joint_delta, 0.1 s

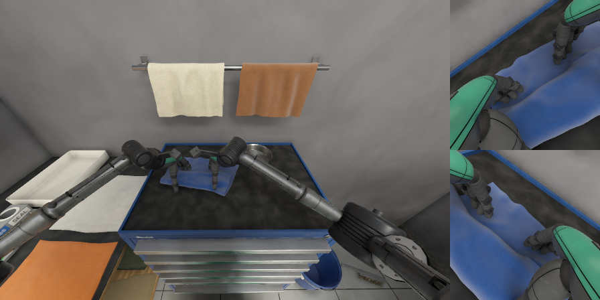R joints 50 18 -58 94 31 -75 53, 512 48 131, -8 20 -98, 98 18 -5, 96, tips 15 -11 123, 21 100 126, 4 102 125, -13 103 122, -28 103 103. L joints 36 49 -40 107 51 -66 35, 502 167 129, -9 -20 -98, -98 18 5, 96, tips 15 12 123, 21 -109 123, 4 -106 125, -13 -106 122, -28 -104 102. Torso joints 360. Base. Head 0 36. Camera 100 0 579, 79 0 -61, 0 -100 0

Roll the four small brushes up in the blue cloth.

R497503500509499495503499t500501501i500504499m500503500r500502500l501499501 L502499500501503495500500t500500500i500503502m500500501r500500500l500500500 B500500500 E499500
